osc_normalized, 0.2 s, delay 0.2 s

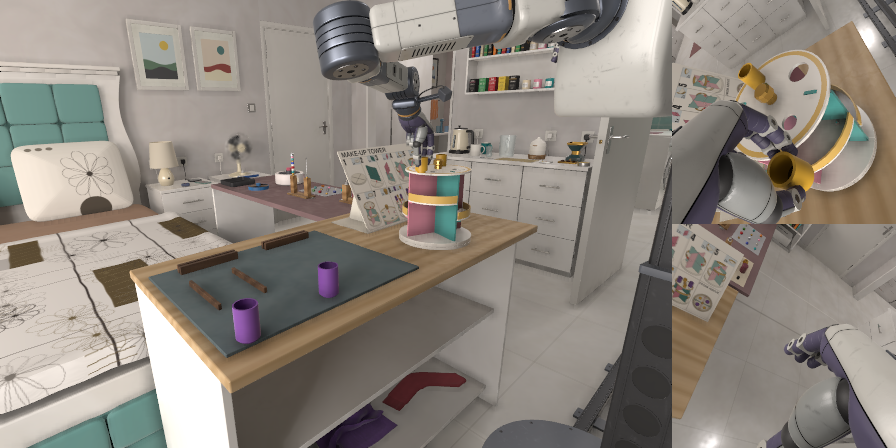R 370 -390 542, 0 0 -100, 100 0 0, 96, tips 15 -12 123, 21 106 124, 4 106 125, -13 107 122, -28 104 102. L 444 148 264, 1 0 -100, -41 91 -1, 26, tips 15 -26 124, 24 -67 126, 6 -67 125, -10 -42 56, -22 -42 51. Base. Camera -324 876 403, 82 -49 -29, -51 -86 -3

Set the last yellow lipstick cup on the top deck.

[0.000, 0.000, 0.000, 0.000, 0.000, 0.000, -1.00, 0.000, 0.000, 0.000, 0.000, 0.000, 0.000, 0.000, 0.000, 0.000, 0.000, 0.000, 0.000, 0.000, 0.000, 0.000, 0.048, -0.142, -0.031, 0.001, -0.001, -0.026, 0.78, 0.000, 0.000, 0.000, 0.000, 0.000, 0.000, 0.000, 0.000, 0.000, 0.001, -0.005, -0.006, 0.000, 0.000, 0.000, 0.000, 0.000, 0.000]
